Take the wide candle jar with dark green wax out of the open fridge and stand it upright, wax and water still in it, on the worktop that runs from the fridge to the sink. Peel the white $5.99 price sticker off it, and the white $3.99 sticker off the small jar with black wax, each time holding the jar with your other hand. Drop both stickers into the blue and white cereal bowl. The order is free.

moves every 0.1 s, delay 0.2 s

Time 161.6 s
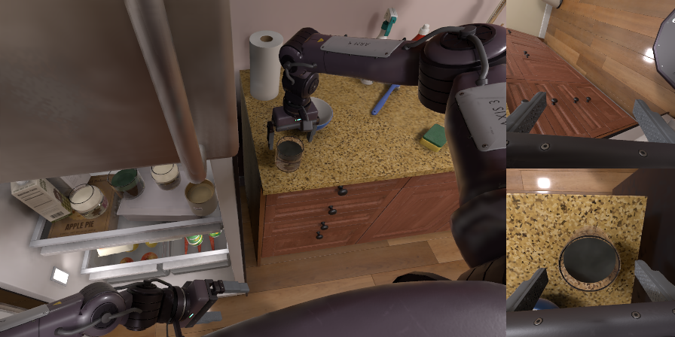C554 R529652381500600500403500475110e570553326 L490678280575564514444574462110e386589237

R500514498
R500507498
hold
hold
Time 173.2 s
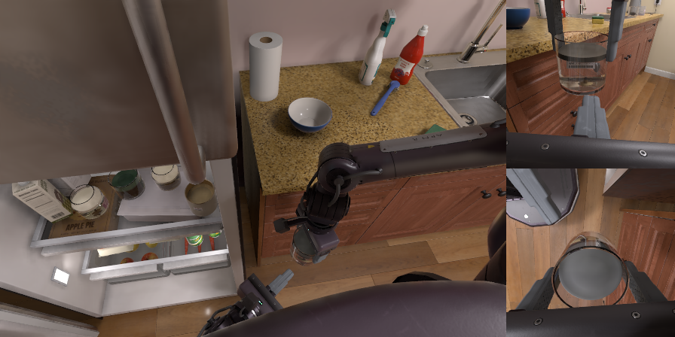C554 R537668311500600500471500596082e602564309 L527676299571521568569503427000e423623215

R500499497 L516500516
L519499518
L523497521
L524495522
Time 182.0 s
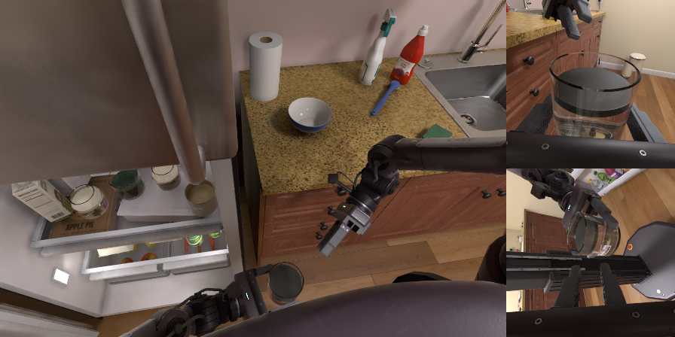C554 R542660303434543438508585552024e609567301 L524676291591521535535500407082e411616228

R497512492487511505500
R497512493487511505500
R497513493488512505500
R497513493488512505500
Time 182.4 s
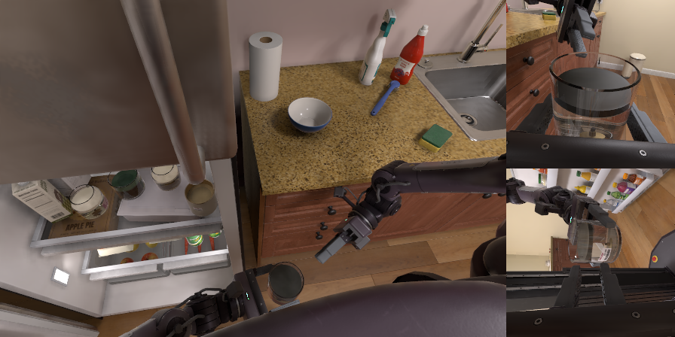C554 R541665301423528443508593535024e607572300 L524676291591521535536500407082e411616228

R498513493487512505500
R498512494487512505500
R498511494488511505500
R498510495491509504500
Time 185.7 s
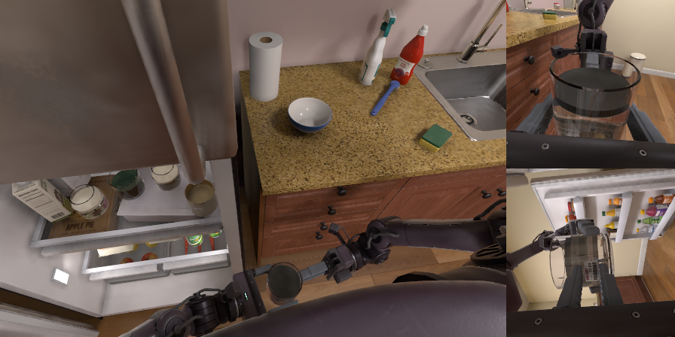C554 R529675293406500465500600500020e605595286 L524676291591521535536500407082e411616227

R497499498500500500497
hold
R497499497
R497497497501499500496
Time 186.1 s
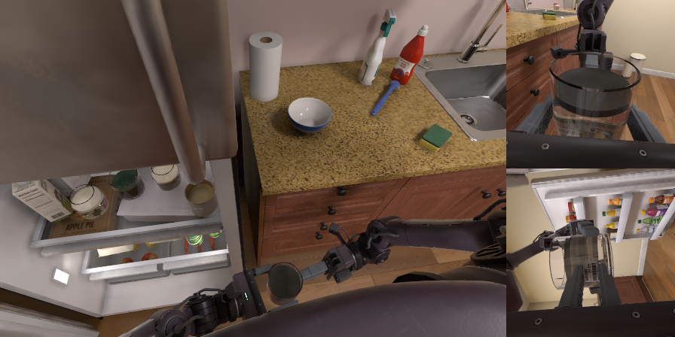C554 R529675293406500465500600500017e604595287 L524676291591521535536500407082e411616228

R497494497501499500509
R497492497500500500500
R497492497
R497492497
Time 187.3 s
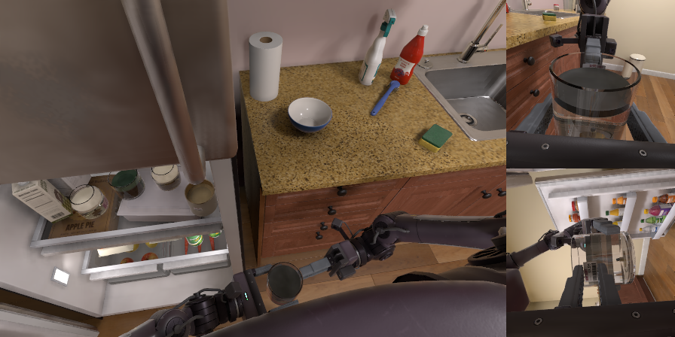C554 R529667293406500465500600500017e610589284 L524676291592520535536500407082e411616227

hold
hold
hold
R498497498
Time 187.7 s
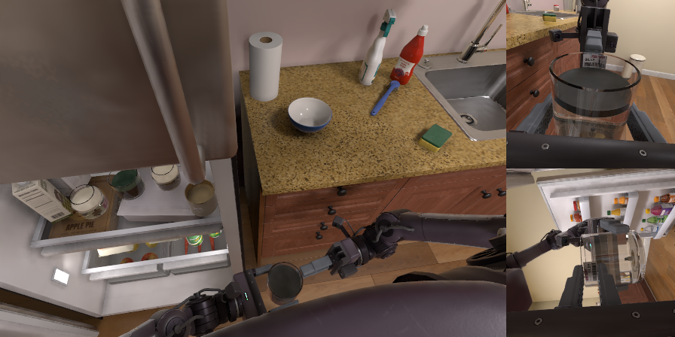C554 R529665293406500465500600500017e611588284 L524676291592520535536500407082e411616228

R498496498501500499500
R498495497501500497500
R497495497502500495500
R495497497503500493500
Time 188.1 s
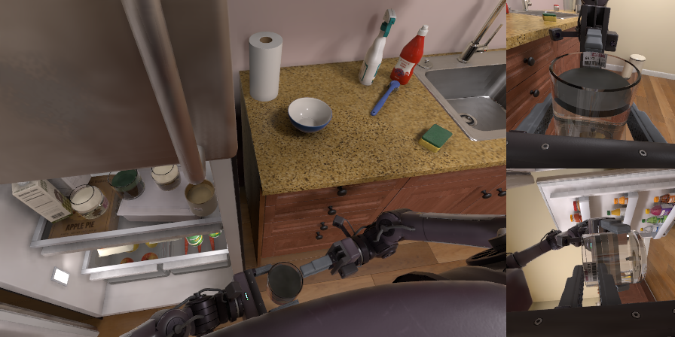C554 R529664293406501465501600500017e612587283 L524676291592520535536500407082e411616228

R493498496504500491500
R493498496504500491500
R493498495503500492500
R493498496501500496500
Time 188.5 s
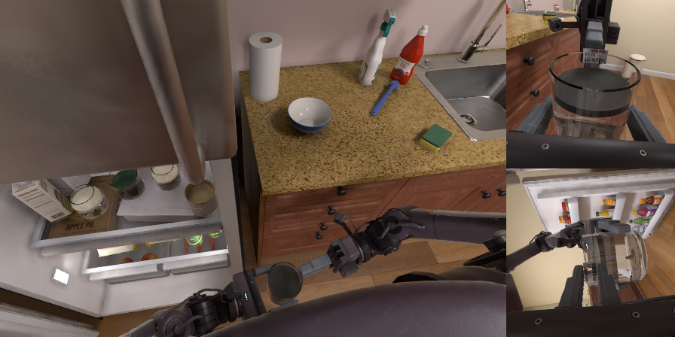C554 R528663293407515466514599506017e616580281 L523676291592520535536500407082e411616227

hold
hold
R501497498
R507496500
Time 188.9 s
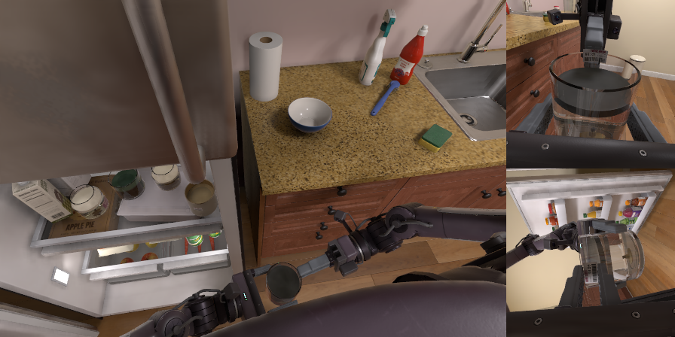C554 R528663293408522466520598508017e617578280 L523676291592519535536500407082e411616227

R512495503
R517495507501500500500
R521494515504500499500
R523492523507500499500
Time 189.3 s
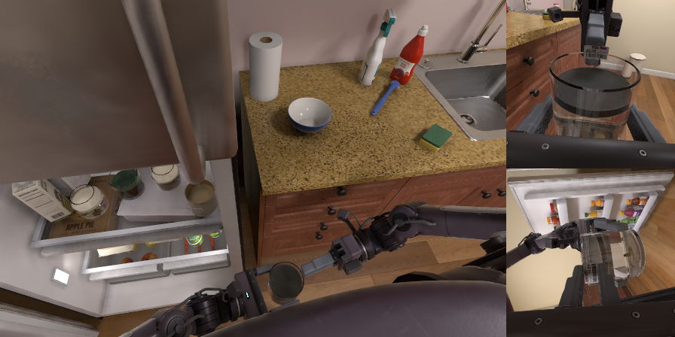C554 R531662294408520466519598507017e618577281 L524676291591521535536500407082e411617228

R520492535512500499500
R515492544516501499500
R513492548518501499500
R513492548519501499500
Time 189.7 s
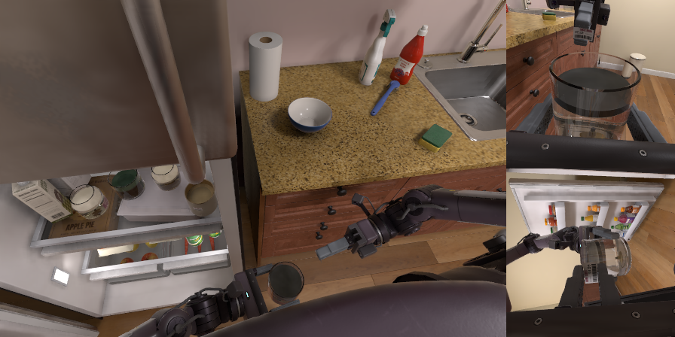C554 R541659308409526469521596521017e619571283 L524676291591521535536500407082e411616228

R513492548519501499500
R513492548519502498500
R512491548519502498500
R512492548518502498500
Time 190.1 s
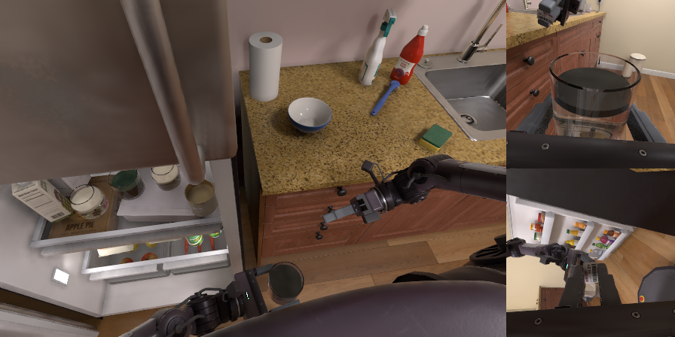C554 R547656330409535480522586547017e617571287 L524676291591521535536500407082e411616228

R511492547518503497500
R509492546518503497500 L500498500
R507492546517504497500 L504498505500497500500
R505493546517506496500 L510499512500493500500
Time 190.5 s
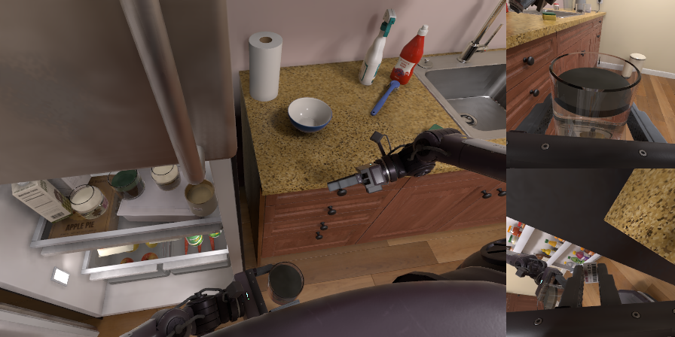C554 R552653349409541492526571565017e615572290 L524676291591521535536500407082e411616227

R505494545517507496500 L514499517501489500500
R504493544516507495500e494502507 L516498519501487500500
R502493544516508495500e494503507 L516498520500487500500
R501493544516509495500 L516499521500487500500
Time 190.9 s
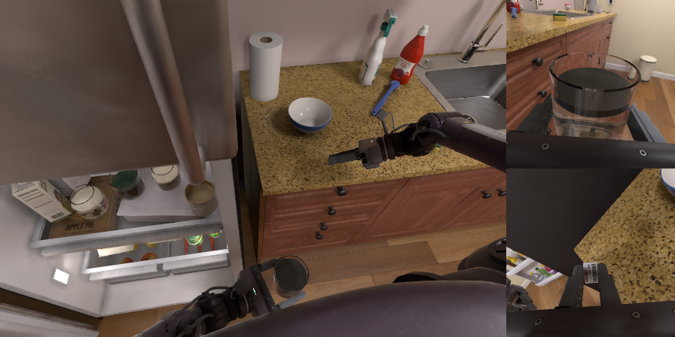C554 R556650372412546512536548580017e611573294 L529676297586521546547500412082e419620226

R500494543516509495500 L516499521500487500500
R499494544516509495500 L515498519500488500500
R496499543514509494500 L513498516500490500500
R493504542512508493500 L509498512500492500500
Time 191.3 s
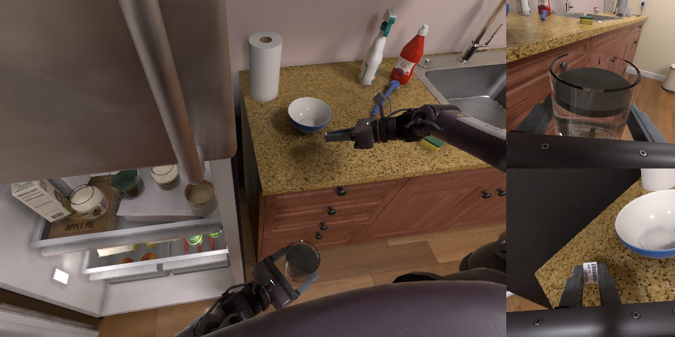C554 R556647392419547534549525583017e608576297 L537676307576521562563500422082e431624224

R488509540509507492500 L504498505
R484513537506506492500 L500498500501499500500
R485512527504504494500 L499498499
R490508517503503496500
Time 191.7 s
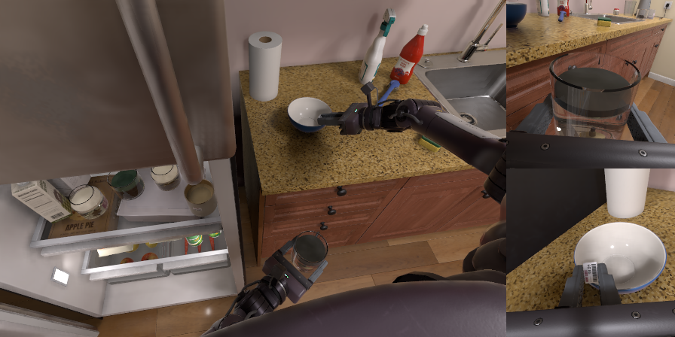C554 R552650411428548550560506580017e596582306 L540676312570522569570500429082e436625224

R496503507
hold
hold
R499499497
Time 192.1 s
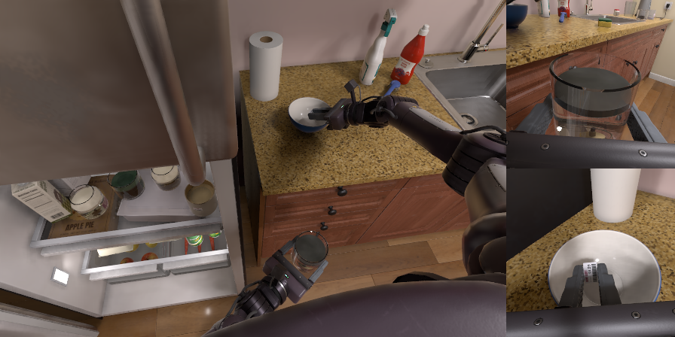C554 R550654418432550555563500578017e591583309 L540676311570521569570500429082e437625224

hold
hold
hold
R499498497 L499498499
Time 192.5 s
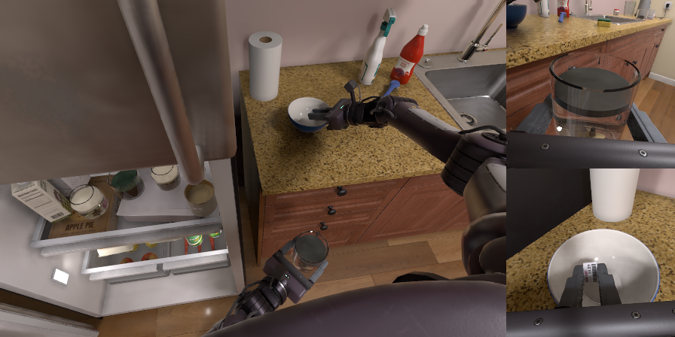C554 R549654419432550555563500578017e590583310 L540676312570521569570500429082e437625224

R499497497
L499498499
hold
hold
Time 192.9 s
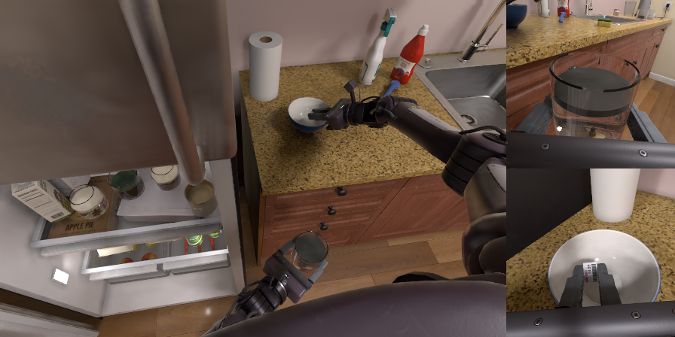C554 R549654419432550555563500578017e590583309 L540676312570521569570500429082e437625224

R498499497500500499513
hold
R499498497500500500500
R500498498
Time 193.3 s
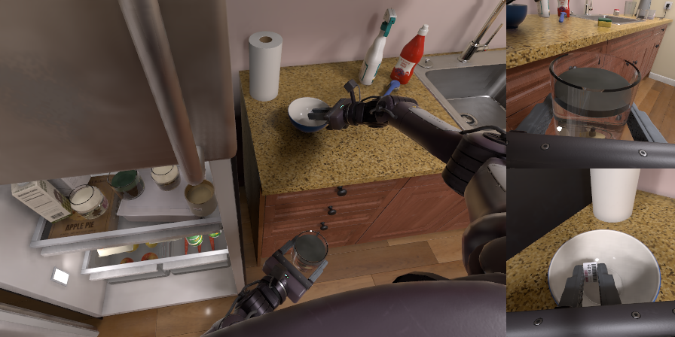C554 R549654418433550554563500578017e591583309 L540676312570521569570500429082e437625224

hold
hold
R501496493500499500540
R504492484500497500540
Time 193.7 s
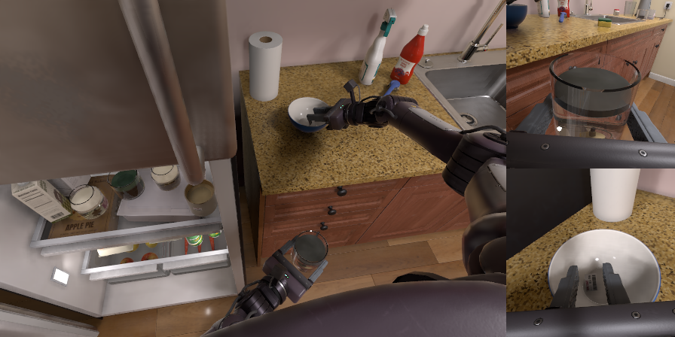C554 R549654418433550554563500578030e590583309 L540676312570521569570500429082e436625224

R510488474500494500540
R513484465500491500540
R510484462500489499540
R502488465501486498500
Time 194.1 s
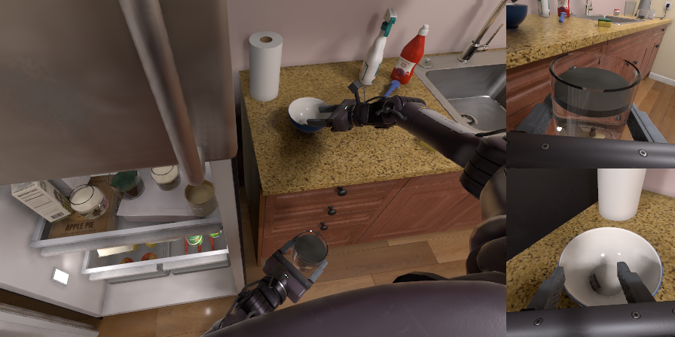C554 R553650411429550550558500582070e601579303 L540676312570521569570500429082e437625224

R494492470501484497500
R488496476500483495500
R485498478500482495500
R484498478501482495500
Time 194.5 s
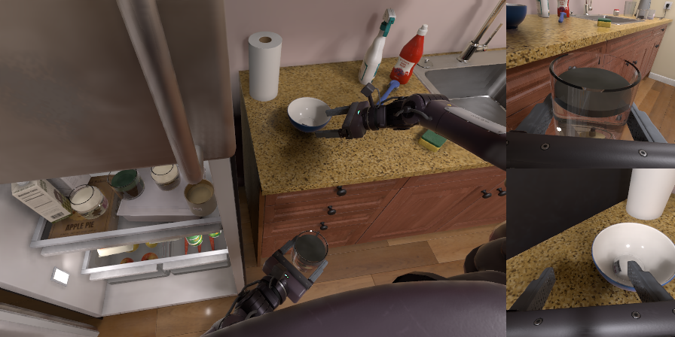C554 R553646397422553534539497592106e605574302 L540676312570521569570500429082e436625224

R485499478501482495500
R485499477500482495500
R485498478500482495500
R485499478501482495500
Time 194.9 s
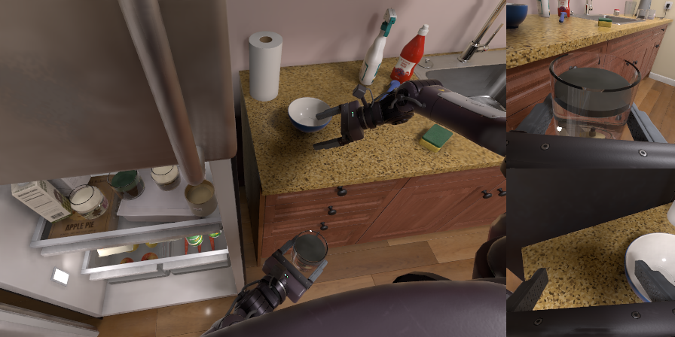C554 R547646388420559513512494599110e601570307 L540676312570521569570500429082e436625224

R486499478501482494500
R486499478500483494500
R486498478500483495500e481486516
R487499478501482495500
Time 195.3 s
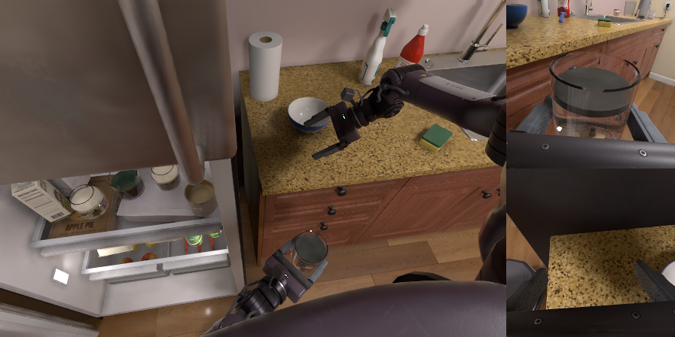C554 R540646379425565492484494599110e595565313 L540676312570521569570500429082e436625224

R488498479501482495500
R487499478500482495500
R487499478501483494500
R488500477501485494500
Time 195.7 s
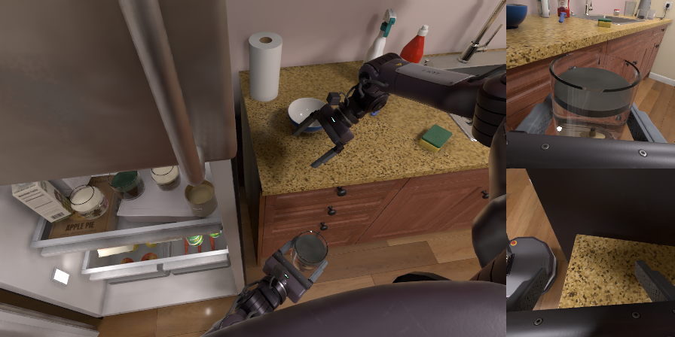C554 R535647371434571474458495591110e587560319 L540676312570521569570500429082e437625224

R491500474502487493500
R494502471503490492500
R497503468503494490500
R499504465504498489500
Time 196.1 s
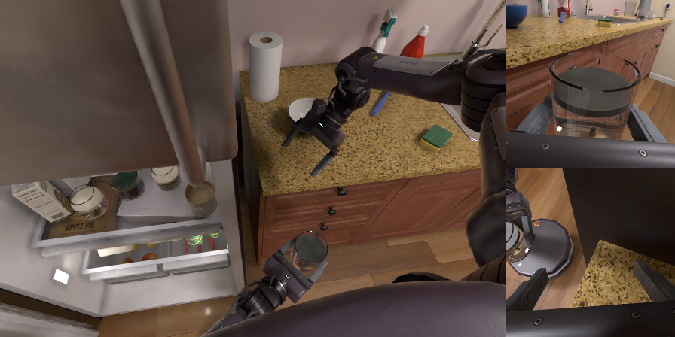C554 R531647361449577463439498579110e587556319 L540676312570521569570500429082e437625224

R500505463507501489500
R503507460508504488500
R505507457508507487500
R505507457509508486500
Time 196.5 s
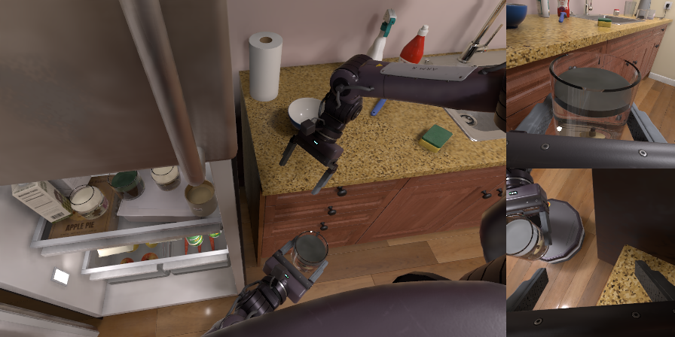C554 R531649348462586467437502578110e595555314 L540676312570521569570500429082e437625224

R505508457509508486500e514498488
R505508456509508486500 Le499500504
R506507457509508486500
R506507458509508487500
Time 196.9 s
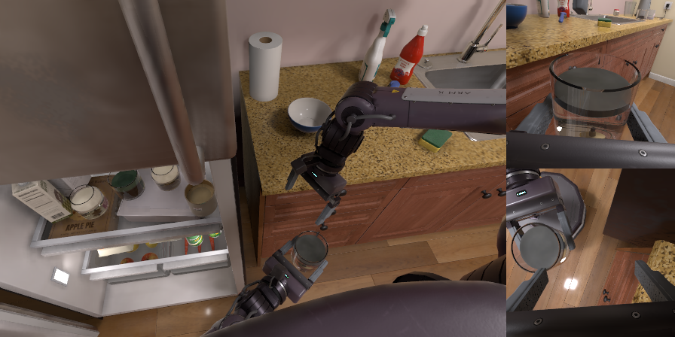C554 R533653330478596483447503585110e605554307 L540676312570521569570500429082e437625224

R505509465508506489500
R504512475505504492500
R502516485503503495500
R500520492
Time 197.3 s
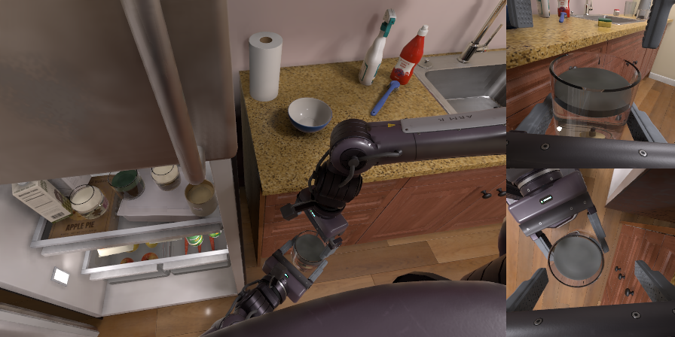C554 R536657312497600498458500591110e604556308 L540676312570521569570500429082e436625225

R500522496
R500520498
R500514499
hold
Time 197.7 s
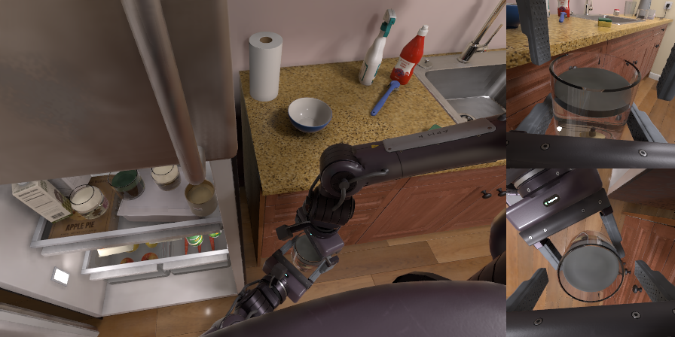C554 R537667309500600500460500592110e601561310 L540676312570521569570500429082e437625225

hold
hold
R499499499500500500460
R499499499500500500460
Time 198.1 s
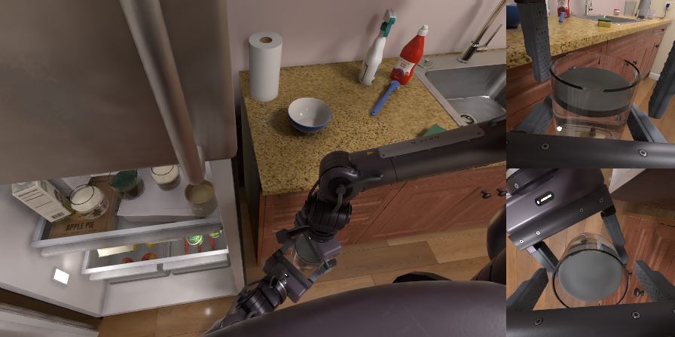C554 R537669309500600500460500592110e601561310 L540676312570521569570500429082e437625225

R499499499500500499460
R500499498500500499460
R499499498501500500460
R499499499501500500460
